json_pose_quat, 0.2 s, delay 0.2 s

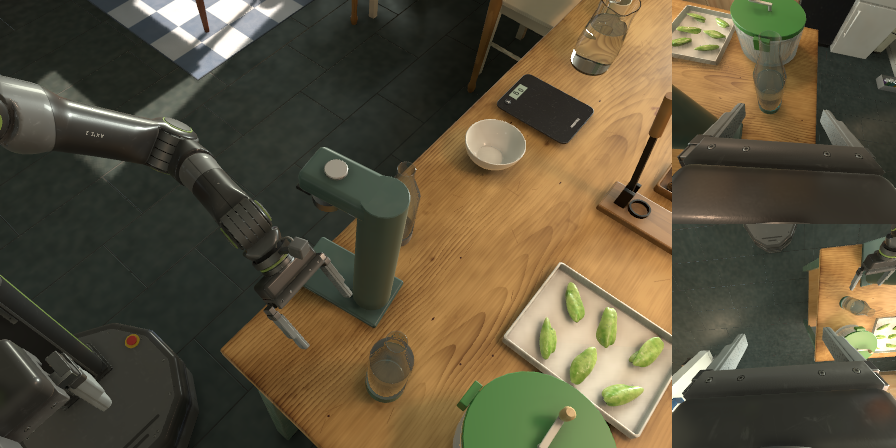R 598 81 631, 0 0 -100, 0 100 0, 110. L 579 437 233, 77 3 -64, 8 -100 5, 110. Camera 826 194 1097, -35 39 -85, 74 67 0
{"right": {"position": [0.598, 0.081, 0.631], "rotation": [0.001, 0.000, -1.000, 0.001], "gripper": 0.110}, "left": {"position": [0.579, 0.437, 0.233], "rotation": [0.006, 0.905, 0.046, 0.423], "gripper": 0.110}}

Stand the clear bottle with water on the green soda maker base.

{"left": {"position": [0.608, 0.458, 0.158], "rotation": [-0.014, 0.891, 0.035, 0.453]}}
